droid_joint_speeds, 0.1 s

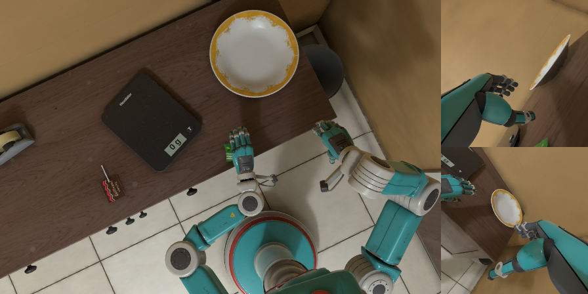R joints 121 49 -59 98 -99 109 -136, 375 -179 209, 0 0 -100, 100 0 0, 63, tips 10 -8 81, 14 69 82, 3 70 83, -8 70 80, -19 69 68. L joints 82 21 -81 105 -10 -67 76, 472 -44 60, 75 -16 -64, -60 25 -76, 43, tips 10 -5 83, 14 -58 83, 3 -58 83, -8 -57 81, -19 -58 72. Torso joints 188. Camera 406 45 1045, 7 -3 -100, -43 -90 0

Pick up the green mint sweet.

[0.00, 0.00, 0.00, 0.00, 0.00, 0.00, 0.00, 0.00, 0.000, 0.000, 0.000, 0.000, 0.000, 0.000, 0.000, 0.000, 0.000, 0.000, 0.000, 0.000, 0.000, 0.000, 0.000, 0.35, 0.32, -0.05, 0.03, 0.95, 0.62, -0.56, 0.14, 0.000, 0.000, 0.000, 0.000, 0.000, 0.000, 0.000, 0.000, 0.000, -0.001, -0.016, -0.007, 0.000, 0.000, 0.000, 0.000]
